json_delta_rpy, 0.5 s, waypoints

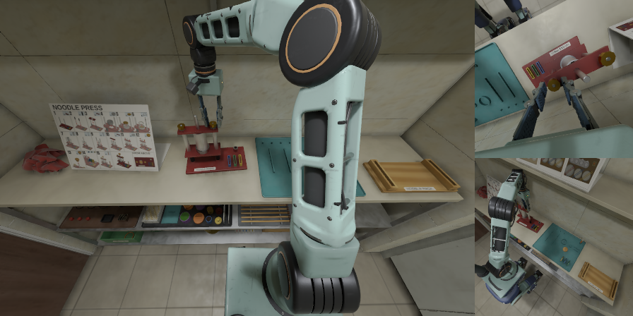R 511 242 241, 0 0 -100, 10 99 0, 38. Base. Camera -2 136 616, 65 1 -76, 2 -100 0

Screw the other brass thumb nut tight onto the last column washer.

{"arm": {"position": {"x": 0.1, "y": 0.1, "z": 0.0}, "rotation": {"roll": 0.0, "pitch": 0.0, "yaw": 0.5}, "grip": 0.17}, "base": {"forward": -0.1, "left": -0.1, "turn_left": 0.0}}
